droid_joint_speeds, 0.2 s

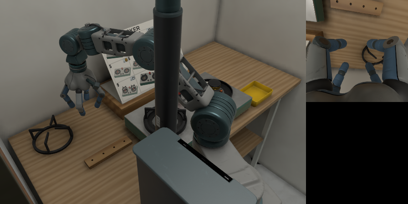R joints -67 -45 40 64 -8 74 -22, -79 599 184, -5 2 -100, -78 62 5, 74, tips 0 -46 157, 45 0 157, 0 47 158, -45 0 157. Torso joints 588. Base. Camera -377 -168 832, 49 59 -64, 76 -65 -2

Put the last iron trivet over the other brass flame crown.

[-0.75, 0.77, 0.68, -0.98, -0.36, 0.12, 0.18, 0.54, 0.000, 0.000, 0.000, 0.000, 0.000, 0.000, 0.000, 0.000, 0.000, 0.000, 0.000, 0.000, 0.000, 0.000, 0.000, 0.00]
